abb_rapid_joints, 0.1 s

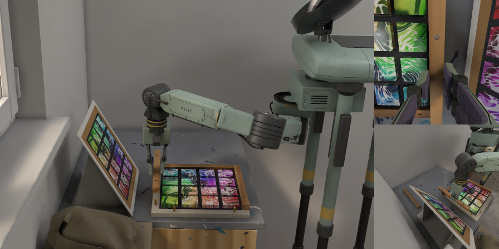R joints -72 108 82 107 70 92 -128, 673 124 80, 0 -1 -100, 100 2 0, 21. Torso joints 544. Base. Camera 615 1656 847, -2 -93 -37, -100 1 3
MoveAbsJ [-71.8,108.1,81.7,106.6,70.0,92.4,-128.0], vmax, fine, tool0;
g_MoveTo 21.2;
Set_torso [543.7];
Set_base [0.0,0.0,0.0];

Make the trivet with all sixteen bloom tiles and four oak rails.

MoveAbsJ [-75.5,106.8,81.6,104.3,72.0,93.8,-121.4], vmax, fine, tool0;
g_MoveTo 0.4;
Set_base [-0.1,0.0,0.0];
